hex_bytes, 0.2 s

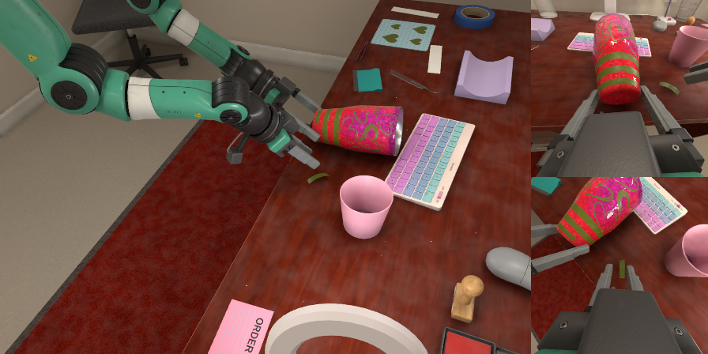R 48 609 649, 55 80 25, 34 7 -94, 26. L 82 639 783, 77 48 -42, -41 -14 -90, 76. Base. Camera 675, -5 71 70, 100 7 0

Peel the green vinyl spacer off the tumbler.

77F82C8637FD82676FADD8008008008008008002B0800800800
